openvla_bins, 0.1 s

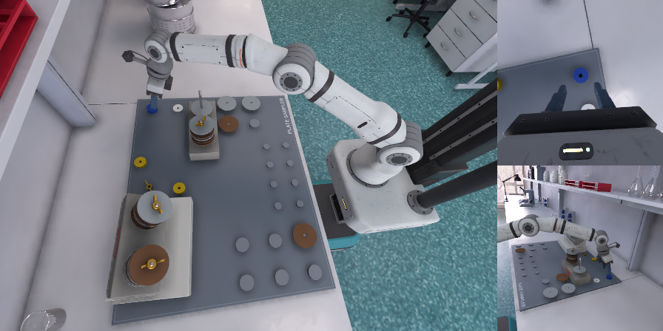R -335 -240 799, -42 41 81, -1 -90 44, 53. Base. Camera 710, 10 -45 -89

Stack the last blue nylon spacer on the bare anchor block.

123 128 131 129 126 129 124 128 128 128
